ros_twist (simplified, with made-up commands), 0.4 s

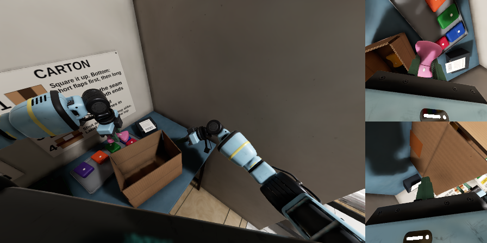R 500 95 143, -4 83 -55, -87 24 43, 0. L 429 372 219, 12 7 -99, 96 24 13, 28. Base. Head 9 41. Camera 93 13 650, 74 11 -66, 15 -99 0

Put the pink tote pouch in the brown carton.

right_twist: {linear: {x: 0.000, y: 0.000, z: 0.000}, angular: {x: 0.00, y: 0.00, z: 0.00}}
right_gripper: {position: 0.000}
left_twist: {linear: {x: -0.106, y: -0.225, z: 0.023}, angular: {x: 0.04, y: -0.20, z: 0.99}}
left_gripper: {position: 0.028}
cmd_vel: {linear: {x: 0.000, y: 0.000}, angular: {z: 0.000}}
head: {pan: 0.00, tilt: 0.00}
